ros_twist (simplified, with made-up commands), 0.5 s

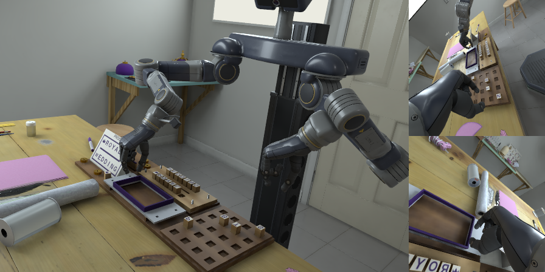R 541 -102 75, 1 0 -100, 99 -14 1, 12, tips 15 28 124, 15 66 125, 7 43 71, -10 40 65, -21 40 58. L 416 330 184, 0 0 -100, -31 95 0, 13, tips 15 -27 124, 15 -67 126, 7 -44 74, -10 -40 66, -21 -39 59. Base. Camera 1062 742 530, -66 -69 -32, -74 66 10

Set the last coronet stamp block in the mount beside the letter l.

right_twist: {linear: {x: 0.086, y: -0.140, z: -0.006}, angular: {x: 0.00, y: 0.01, z: -0.15}}
right_gripper: {position: 0.012}
right_thumb: {thumb_x: 0.000, thumb_y: 0.000, thumb_z: 0.000}
right_index: {index_x: 0.000, index_y: 0.000, index_z: 0.000}
right_middle: {middle_x: 0.000, middle_y: 0.000, middle_z: 0.002}
right_ring: {ring_x: 0.000, ring_y: 0.000, ring_z: 0.000}
right_little: {little_x: -0.001, little_y: -0.002, little_z: 0.001}
left_twist: {linear: {x: 0.000, y: -0.001, z: 0.000}, angular: {x: 0.00, y: 0.00, z: 0.00}}
left_gripper: {position: 0.013}
left_thumb: {thumb_x: 0.000, thumb_y: 0.000, thumb_z: 0.000}
left_index: {index_x: 0.000, index_y: 0.000, index_z: 0.000}
left_middle: {middle_x: 0.000, middle_y: 0.000, middle_z: 0.000}
left_ring: {ring_x: 0.000, ring_y: 0.000, ring_z: 0.000}
left_little: {little_x: 0.000, little_y: 0.000, little_z: 0.000}
cmd_vel: {linear: {x: 0.000, y: 0.000}, angular: {z: 0.000}}
